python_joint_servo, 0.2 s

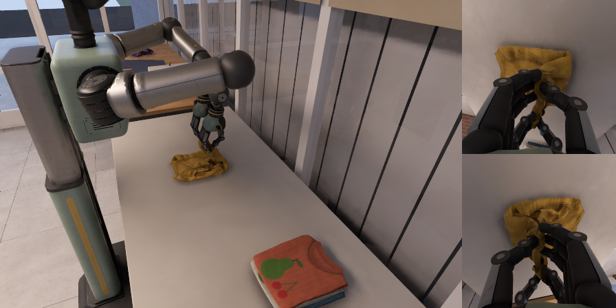R joints 105 23 -112 112 -65 15 -1, 425 -58 127, -14 8 -99, -99 0 14, 5, tips 0 -9 142, 23 8 145, 0 14 147, -23 7 145. L joints 102 23 -108 111 -69 14 -2, 426 50 126, -15 -9 -98, 99 -1 -15, 5, tips 0 9 142, 23 -5 144, 0 -13 147, -23 -8 145. Torso joints 740. Base. Camera 81 -1010 754, 35 76 -55, 91 -41 1
right.servo_j([1.827, 0.401, -1.957, 1.961, -1.141, 0.256, -0.014])
right.gripper.move(0.005)
right.move_thumb(0.000, -0.009, 0.142)
right.move_index(0.023, 0.008, 0.145)
right.move_middle(0.000, 0.014, 0.147)
right.move_ring(-0.023, 0.007, 0.145)
left.servo_j([1.772, 0.396, -1.889, 1.933, -1.202, 0.241, -0.039])
left.gripper.move(0.005)
left.move_thumb(0.000, 0.009, 0.142)
left.move_index(0.023, -0.005, 0.144)
left.move_middle(0.000, -0.013, 0.147)
left.move_ring(-0.023, -0.008, 0.145)
torso.move(0.740)
base.move(0.000, 0.000, 0.000)

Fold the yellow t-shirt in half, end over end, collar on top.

right.servo_j([1.820, 0.402, -1.978, 2.017, -1.111, 0.220, 0.033])
right.gripper.move(0.000)
right.move_thumb(0.000, -0.002, 0.140)
right.move_index(0.023, 0.006, 0.144)
right.move_middle(0.000, 0.006, 0.144)
right.move_ring(-0.023, 0.005, 0.144)
left.servo_j([1.749, 0.404, -1.891, 1.988, -1.191, 0.200, 0.004])
left.gripper.move(0.000)
left.move_thumb(0.000, 0.003, 0.139)
left.move_index(0.023, -0.004, 0.144)
left.move_middle(0.000, -0.006, 0.144)
left.move_ring(-0.023, -0.005, 0.144)
torso.move(0.739)
